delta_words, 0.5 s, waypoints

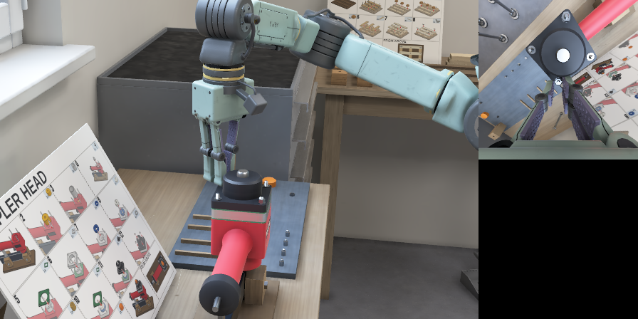R -17 428 1117, 0 100 0, -74 0 -68, 14. Base. Camera 628, 1 34 94, 100 -3 0

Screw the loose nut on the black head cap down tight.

R right 2 down 1 away 1 cw 15 close 14 B500500500
